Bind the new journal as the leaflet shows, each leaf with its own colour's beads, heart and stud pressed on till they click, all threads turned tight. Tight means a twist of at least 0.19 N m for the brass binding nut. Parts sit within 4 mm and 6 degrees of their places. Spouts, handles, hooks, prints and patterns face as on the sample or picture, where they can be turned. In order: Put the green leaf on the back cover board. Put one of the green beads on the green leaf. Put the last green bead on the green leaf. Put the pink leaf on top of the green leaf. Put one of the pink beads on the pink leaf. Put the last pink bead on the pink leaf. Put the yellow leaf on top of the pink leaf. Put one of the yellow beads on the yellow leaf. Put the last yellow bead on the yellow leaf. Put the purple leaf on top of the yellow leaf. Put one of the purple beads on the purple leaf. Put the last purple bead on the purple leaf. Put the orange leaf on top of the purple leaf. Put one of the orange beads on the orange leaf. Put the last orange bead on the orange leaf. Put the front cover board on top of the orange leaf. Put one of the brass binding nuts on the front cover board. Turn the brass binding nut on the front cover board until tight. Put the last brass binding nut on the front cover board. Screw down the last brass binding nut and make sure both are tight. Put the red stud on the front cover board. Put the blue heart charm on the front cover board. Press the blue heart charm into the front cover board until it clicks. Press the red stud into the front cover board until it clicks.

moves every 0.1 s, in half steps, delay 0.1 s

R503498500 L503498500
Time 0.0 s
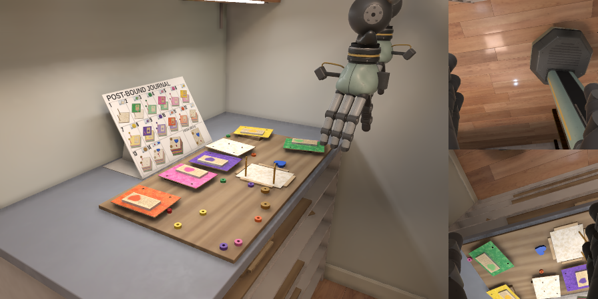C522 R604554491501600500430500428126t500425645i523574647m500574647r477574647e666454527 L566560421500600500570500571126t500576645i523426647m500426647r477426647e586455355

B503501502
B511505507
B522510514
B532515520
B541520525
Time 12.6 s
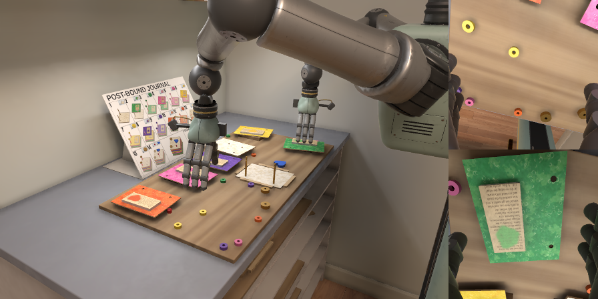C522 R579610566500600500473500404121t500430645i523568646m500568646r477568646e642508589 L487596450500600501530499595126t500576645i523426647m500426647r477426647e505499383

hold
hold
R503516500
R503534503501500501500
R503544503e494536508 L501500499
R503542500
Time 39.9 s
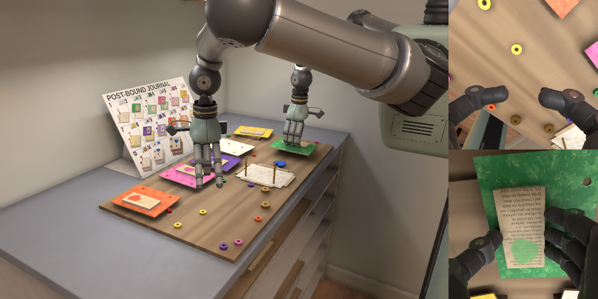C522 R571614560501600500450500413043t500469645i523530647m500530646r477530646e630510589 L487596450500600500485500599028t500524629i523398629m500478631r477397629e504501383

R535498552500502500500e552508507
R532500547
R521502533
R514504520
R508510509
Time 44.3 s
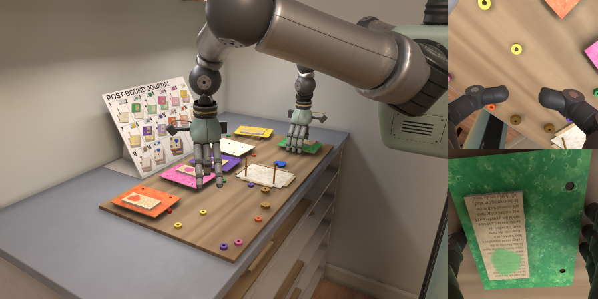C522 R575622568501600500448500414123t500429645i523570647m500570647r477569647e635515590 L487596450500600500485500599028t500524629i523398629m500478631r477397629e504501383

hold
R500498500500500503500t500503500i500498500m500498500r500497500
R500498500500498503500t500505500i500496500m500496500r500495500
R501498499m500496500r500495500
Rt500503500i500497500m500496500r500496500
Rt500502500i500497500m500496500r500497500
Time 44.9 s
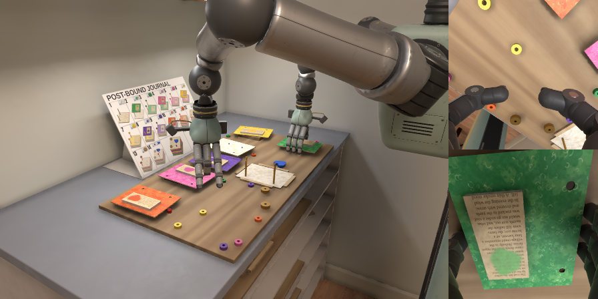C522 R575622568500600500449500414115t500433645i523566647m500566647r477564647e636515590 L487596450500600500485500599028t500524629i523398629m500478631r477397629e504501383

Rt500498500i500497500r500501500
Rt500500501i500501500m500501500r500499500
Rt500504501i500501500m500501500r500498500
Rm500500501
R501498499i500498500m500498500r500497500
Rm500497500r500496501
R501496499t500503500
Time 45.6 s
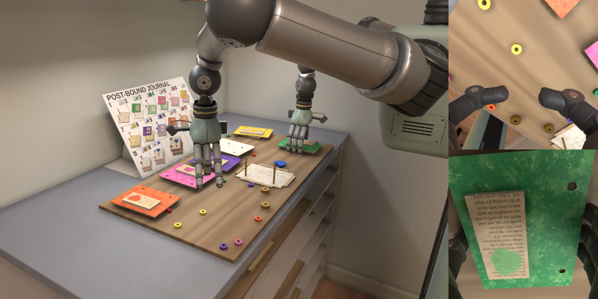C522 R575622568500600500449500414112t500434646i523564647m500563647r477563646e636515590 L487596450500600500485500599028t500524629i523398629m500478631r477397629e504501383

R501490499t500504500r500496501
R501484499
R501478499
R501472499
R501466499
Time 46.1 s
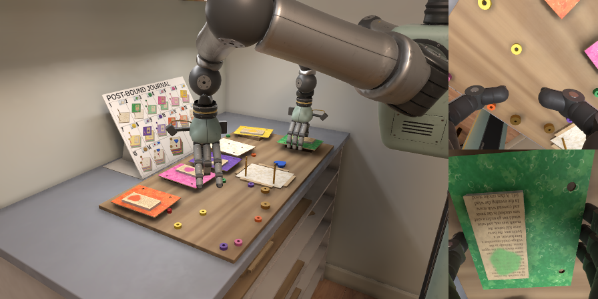C522 R575618568500600500449500414112t500434645i523564647m500563647r477563647e638514590 L487596450500600500485500599028t500524629i523398629m500478631r477397629e504501383

R501466499
R501478499
hold
hold
R492496483
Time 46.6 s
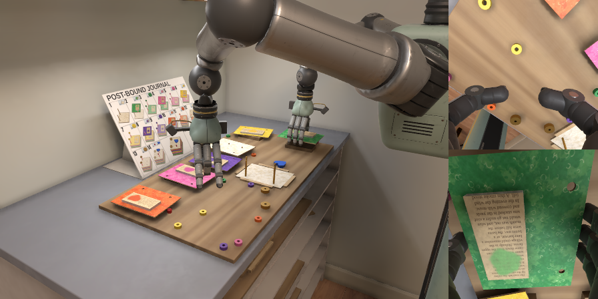C522 R575613568500600500449500414112t500434645i523564647m500563647r477562647e639512590 L487596450500600500485500599028t500524629i523398629m500478631r477397629e504501383

R480492466
R470488450
R465484439
R461484435
R461484432
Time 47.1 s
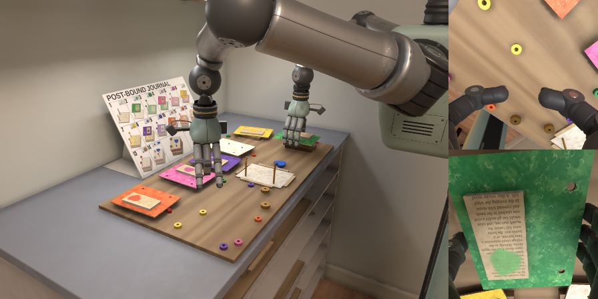C522 R567611555500600500449500414112t500434645i523564647m500563647r477563647e626510588 L487596450500600500485500599028t500524629i523398629m500478631r477397629e504501383

R461484432e429482477
R461484435e432482474
R461484435e434486473
R461484432499500501500e434492470
R461484432e435490466
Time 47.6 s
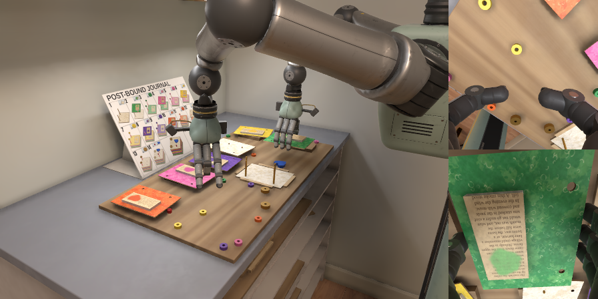C522 R555606534500600500449500414112t500434645i523564647m500563647r477563647e607506580 L487596450500600500485500599028t500524629i523398629m500478631r477397629e504501383

R461484435e438490463
R461484435e438492460
R461484435e441492457
R465486439
R468486445
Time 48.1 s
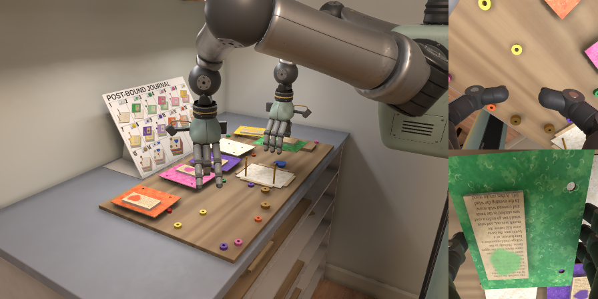C522 R544603517500600500449500414112t500434645i523564647m500563647r477563647e591503569 L486596450500600500485500599028t500524629i523398629m500478631r477397629e504501383

R475488457
R485492470
R494496486
hold
hold
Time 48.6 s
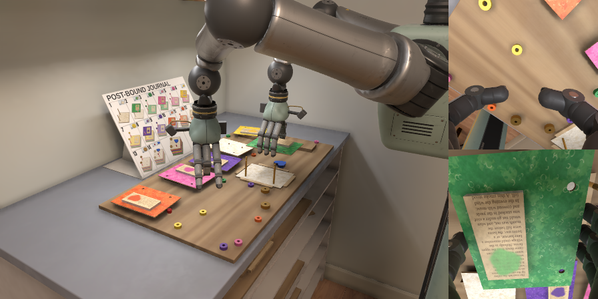C522 R541601511500600500449500414112t500434645i523564647m500563647r477563647e586502564 L486596450500600500485500599028t500524629i523398629m500478631r477397629e504501383

Rt500505501
hold
hold
R504498501
hold
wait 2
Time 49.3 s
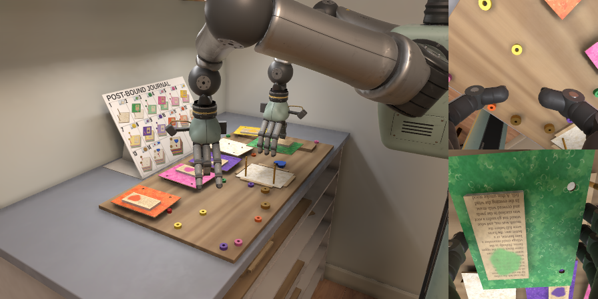C522 R541601511500600500449499414111t500434645i523564647m500563647r477563647e586502564 L487596450500600500485500599028t500524629i523398629m500478631r477397629e504501383

R487502484
R472506472
R472510469
R477508474501502501500
R487506484
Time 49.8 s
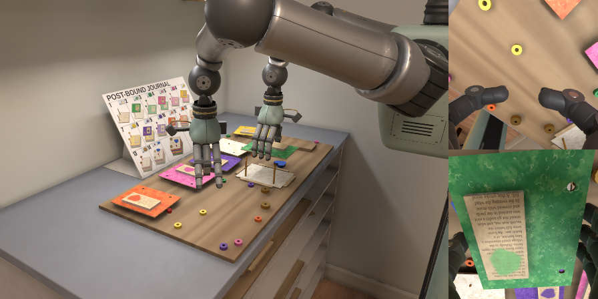C522 R535603505500600500449500414111t500434645i523564647m500563647r477563647e580504558 L486596450500600500485500599028t500524629i523398629m500478631r477397629e504501383

R493506493500500500500
R499508496
R500510497
R500510500
R503510500e496502496
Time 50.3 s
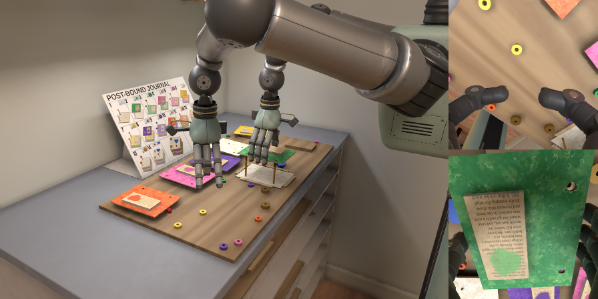C522 R533606504500600500448500414111t500434645i523564647m500563647r477563647e578506556 L486596450500600500485500599028t500524629i523398629m500478631r477397629e504501383

R503512500
R503510500
R504506501
hold
hold
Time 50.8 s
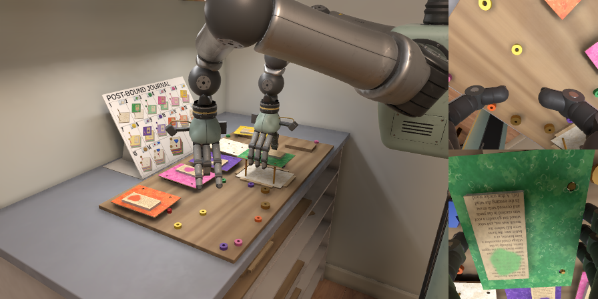C522 R533608504500600500449500414111t500434645i523564647m500563647r477563647e577507556 L486596450500600500485500599028t500524629i523398629m500478631r477397629e504501383

hold
R503514500
R503528500
R503534500
R503534500
R503532500
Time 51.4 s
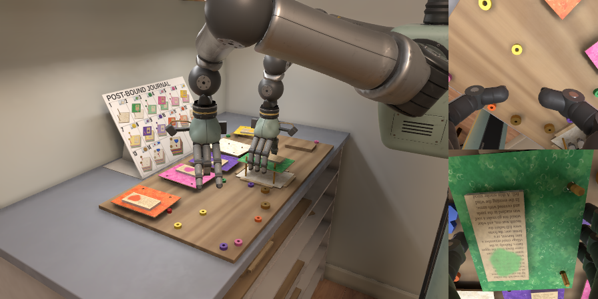C522 R533615504500600500449500414111t500434645i523564647m500563647r477562647e576512556 L486596450500600500485500599028t500524629i523398629m500478631r477397629e504501383

R503526500
R503520500
R501514501
R504506501
R504502501
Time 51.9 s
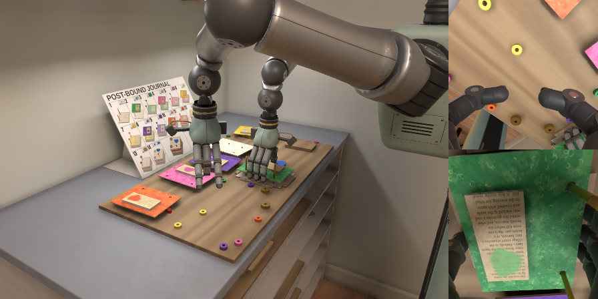C522 R533621504500600500448500414111t500434645i523564647m500563647r477562647e575515555 L487596450500600500485500599028t500524629i523398629m500478631r477397629e504501383

hold
hold
Rt500504501i500499500r500498500 L508506517
Rt500501500m500499500r500499500 L515516538
Rt500499500i500501500m500501500r500501500 L521528558
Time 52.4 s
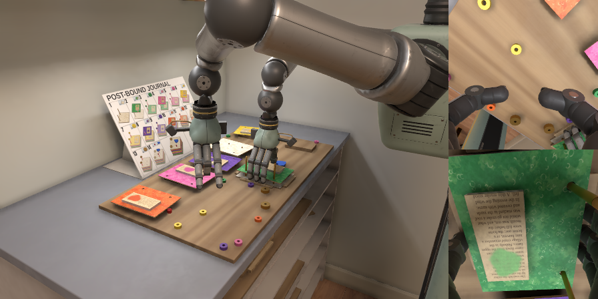C522 R533621504500600500448500414111t500434645i523564647m500563647r477563646e575515555 L487598452500600500485500599028t500524629i523398629m500478631r477397629e503502387

R501496501 L525534574
R503486500t500499500i500501500m500501500r500501500 L528538582
R503472500t500499500i500501500m500501500r500501500 L529540584
R503452500t500497500i500503500m500503500r500503500e507468499 L531538582503500500500e497520585
R503436500t500496500i500504500m500504500r500504500e510458499 L529538581
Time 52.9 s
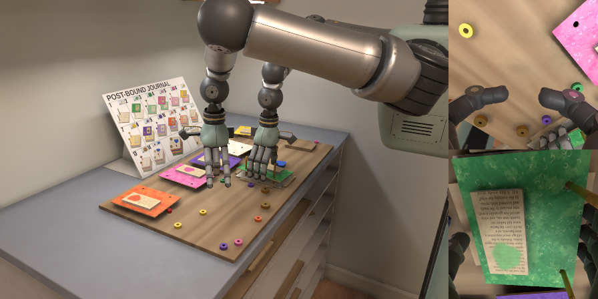C522 R533617504500600500449500414115t500432645i523566647m500565647r477565646e576511556 L493608473500600500485500599028t500524629i523398629m500478631r477397629e500506408

R504432499r500504500e513460501 L529536578
R503438500i500501500e513464501 L525532571
R501452510 L520526554
R501466521500498500500 L514516534
R501478538500490500500 L508508517
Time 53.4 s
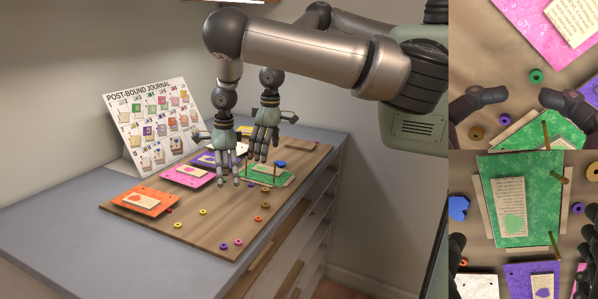C522 R533602505499600500449500414123t500429645i523569647m500569646r477569646e580502557 L499617491500600500485500599028t500524629i523398629m500478631r477397629e501512426

R500484554500480500500
R500490571500472500500
R500492585501466499500
R500494596501464499500
R498494600500466500500e540488528
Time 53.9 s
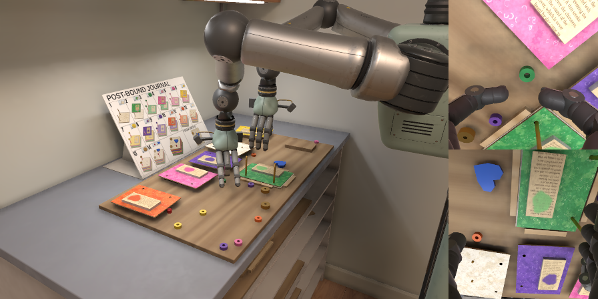C522 R532598524500600500470500404123t500428645i523569647m500569646r477569646e589500566 L499618493500600501485499599028t500524629i523398629m500478631r477397629e501512426

R498494603500464500500
R501494603500464500500
R501496600500464500500
R498494600501464501500
R498494598503466500500
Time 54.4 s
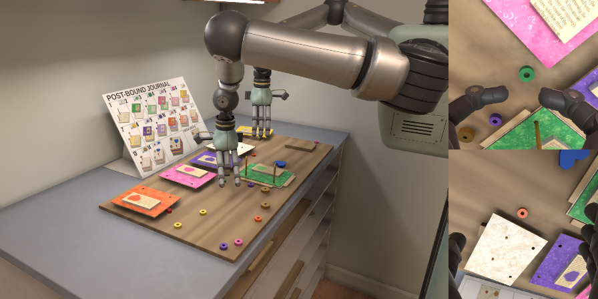C522 R531597555500600499507499400123t500428645i523569647m500569646r477569646e599498573 L499617493500600501485499599028t500524629i523398629m500478631r477397629e501512426

R500496588503470500500e506494500
R500496565500476500500e500496497
R500494545500482500500e499506501
R501496521e494512503
R501498504503498500500
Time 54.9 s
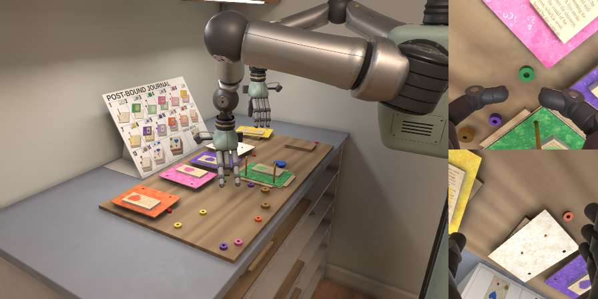C522 R530597571500600499526499403123t500428645i523569647m500569646r477569646e601498574 L499617493500600501485499599028t500524629i523398629m500478631r477397629e501512426

hold
hold
hold
hold
R501498496
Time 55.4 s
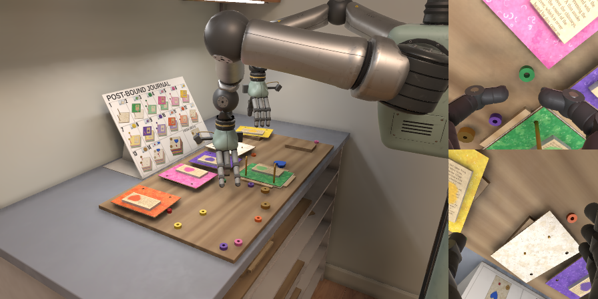C522 R530597571500600500526500404123t500428645i523569647m500569646r477569646e601498574 L499618493500600501485499599028t500524629i523398629m500478631r477397629e501512426

hold
R501498496
hold
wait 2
L500512500
L499526501501500499500
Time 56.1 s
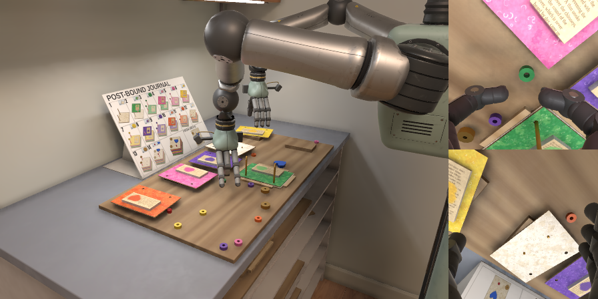C522 R530597571500600500526500404123t500428645i523569647m500569646r477569646e601498574 L499618493500600501485499599028t500524629i523398629m500478631r477397629e501513427

L500532500
L501530499
L501522499
L501516499
hold
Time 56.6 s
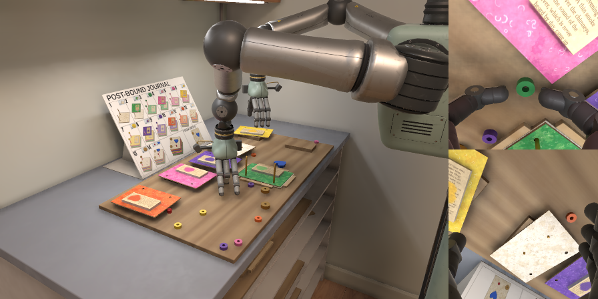C522 R530597571500600500526500404123t500428645i523569647m500569646r477569646e601498574 L499626493501600501485499599028t500524629i523398629m500478631r477397629e501518428

hold
L501498499
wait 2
Ri500506498m500501500r500506499
Rt500498500i500515494m500503500r500513496
Rt500497500i500525489m500504500r500524489
Rt500496500i500526486m500504500r500524487
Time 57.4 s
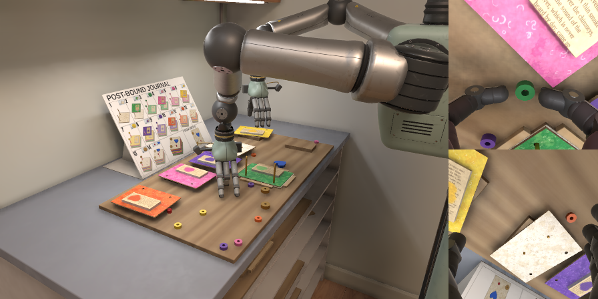C522 R530597571500600500526500404126t500427644i523583642m500572646r477582642e601498574 L499626493501600501485499599028t500524629i523398629m500478631r477397629e501518428

Ri500519488r500519488
Ri500510492r500511491
Rr500506495
hold
R501498499500498500500t500503500m500497500 Lt500498500m500502500
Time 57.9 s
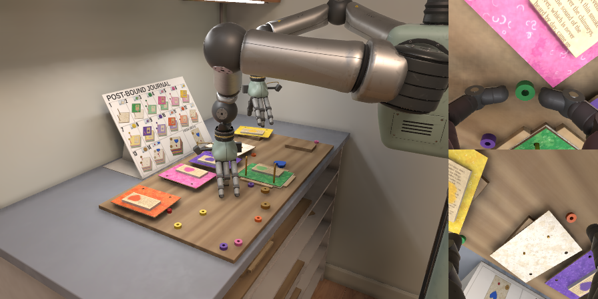C522 R530597571500600500526500404126t500424644i523602629m500574646r477603629e601498574 L499626493501600501485499599028t500524629i523398629m500478631r477397629e501518428

R501498499500492500500t500507500m500494500 L501502499t500495500m500505500
R500498497500484500500t500509500m500491500 L501506499
R500498497500476500500t500510500m500490500 Lt500496500m500505500
R501498499500470500500t500510500m500490500 L501504496t500497500m500505500
R501498499500466500500t500509500m500490500e497510503 Lt500497500m500505500
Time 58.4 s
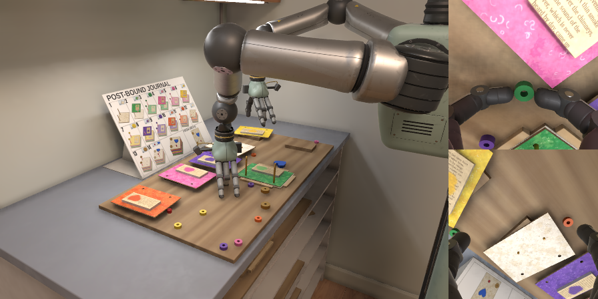C522 R530597571500600500546500411105t500437645i523602629m500560647r477603629e600497573 L499627494501600501485499599016t500519629i523398629m500485630r477397629e501518428

R503498497500464500500t500507500m500489500 Lt500497500m500505500
R501500499500464500500t500506500m500489500 Lt500501500m500501500
R501498499500464500500t500506500m500489500 Lt500500499i500504504m500502499r500504504
R500498497500466500500t500507500m500489495 Lt500499499i500506505m500503499r500506505
R500498497500464500500t500508500m500488491e496504499 Li500506505r500506505
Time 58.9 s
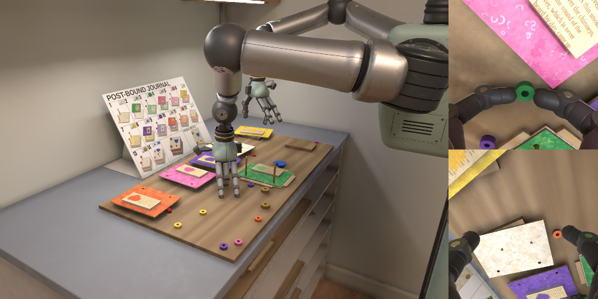C522 R530597571500600500570500429082t500445645i523602629m500545646r477603629e600497573 L499627493501600501485499599015t500519628i523399631m500487630r477399631e501518428

R501498499500464500500t500509500m500489487e496512501
R503500500500464500500t500509497m500490488 L501500499t500498500i500506505r500506505
R501498499500466500500t500509494m500490493 L501494499
R500498497500466500500t500509491m500490497 L501488499
R501498496500466500500t500509488m500494499 L501480499
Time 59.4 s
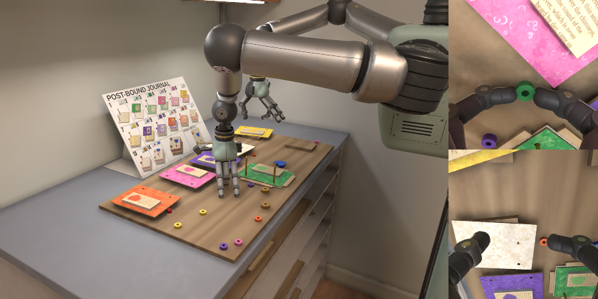C522 R530597571500600499591499459048t500460639i523602629m500526631r477603629e600497573 L499625493501600501485499599014t500519629i523404635m500487630r477404635e501518428

R503498497500470500500t500509488m500495499e494506500 L501472499
R503498497500476500500t500510492 L501466499
R503498500500484500500t500508496e494512503 L501468499
R501498499t500507499 L501480499
Rt500506501m500499500
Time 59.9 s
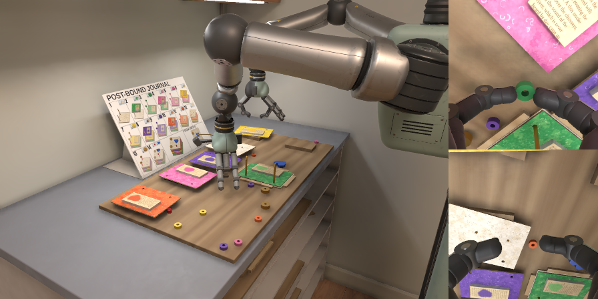C522 R530597571500600499597499475032t500473628i523602629m500523630r477603629e601499574 L499618493501600501485499599014t500519629i523405636m500487630r477405636e501513426

Rt500505500i500499501m500498499r500499501
Rt500504500i500496504m500497499r500494505
R501498499500498500500t500501500i500501500m500500501r500500501 L503494497
R499502501500490500500i500499500m500498500r500500501 L506478497499498501500
R494504508503484500500i500501499m500501501r500503498 L511460497499496501500
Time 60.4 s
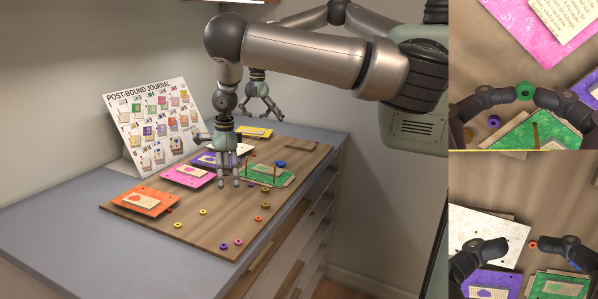C522 R530597571501600499597499478027t500476629i523601631m500521630r477601630e600499574 L499617493501600501485499599014t500519629i523405636m500487630r477405636e501512426

R490508513503476500500i500502498 L530452496500494500500
R486510517503468500500i500503498 L548450492500492500500
R484514518503464500500i500504496e473520490 L571460489500490500500
R483514520503462500500i500502498e475522491 L586470488500490500500
R483512520503462500500e476520490 L596480486499490499500
